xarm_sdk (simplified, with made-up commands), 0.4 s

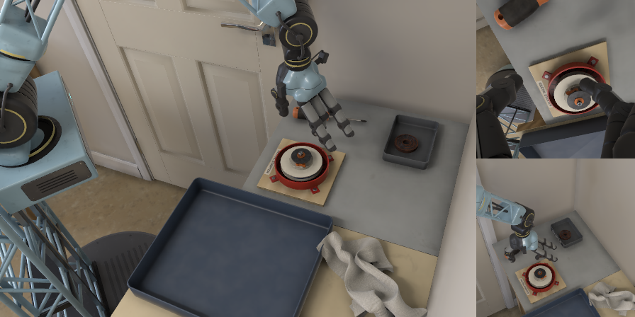R 676 -153 107, 0 -1 -100, 30 -95 0, 85, tips 0 -61 176, 30 125 157, 0 47 178, -30 121 160. Base. Camera 276 -908 936, 19 65 -74, 90 -42 -14
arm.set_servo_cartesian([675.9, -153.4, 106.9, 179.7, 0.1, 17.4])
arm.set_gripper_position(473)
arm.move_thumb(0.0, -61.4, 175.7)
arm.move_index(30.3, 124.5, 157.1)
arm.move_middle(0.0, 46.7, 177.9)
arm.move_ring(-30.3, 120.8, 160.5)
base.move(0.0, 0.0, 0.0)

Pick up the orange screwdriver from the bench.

arm.set_servo_cartesian([693.9, -122.6, 107.9, 179.8, 0.2, -1.4])
arm.set_gripper_position(325)
arm.move_thumb(0.0, -46.4, 175.6)
arm.move_index(30.3, 124.6, 157.0)
arm.move_middle(0.0, 34.7, 177.9)
arm.move_ring(-30.3, 124.7, 156.7)
base.move(-0.2, 0.0, 0.0)
